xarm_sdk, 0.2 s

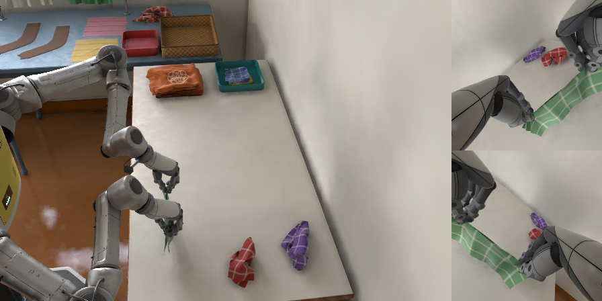R 585 -99 136, 0 0 -100, 100 7 0, 0, tips 17 40 135, 25 53 135, 7 52 136, -11 51 131. L 587 67 135, 0 0 -100, -99 11 0, 0, tips 17 -42 135, 21 -56 136, 5 -52 136, -11 -52 132. Base. Camera 611 -1007 1288, 12 73 -68, 99 -14 2
right.set_servo_cartesian([585.2, -99.0, 136.5, -179.8, -0.2, 93.9])
right.set_gripper_position(0)
right.move_thumb(16.7, 39.5, 134.7)
right.move_index(24.9, 53.4, 135.5)
right.move_middle(7.0, 52.5, 136.0)
right.move_ring(-11.3, 51.4, 130.9)
left.set_servo_cartesian([587.1, 67.1, 134.8, 180.0, -0.1, -96.1])
left.set_gripper_position(0)
left.move_thumb(17.1, -42.3, 135.3)
left.move_index(21.0, -55.9, 136.1)
left.move_middle(5.3, -52.1, 135.9)
left.move_ring(-11.4, -51.8, 131.7)
base.move(0.0, 0.0, 0.0)

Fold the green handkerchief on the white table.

right.set_servo_cartesian([587.0, -71.3, 135.0, -179.7, -0.1, 94.3])
right.move_thumb(19.5, 64.4, 124.8)
right.move_index(21.4, 40.0, 129.4)
right.move_middle(5.9, 44.3, 131.6)
left.set_servo_cartesian([588.5, 96.0, 133.6, 179.7, 0.3, -95.8])
left.move_thumb(20.7, -69.6, 123.8)
left.move_index(21.2, -38.2, 128.7)
left.move_middle(5.4, -45.2, 132.2)
left.move_ring(-11.4, -52.5, 131.7)
base.move(0.0, -0.2, 0.0)
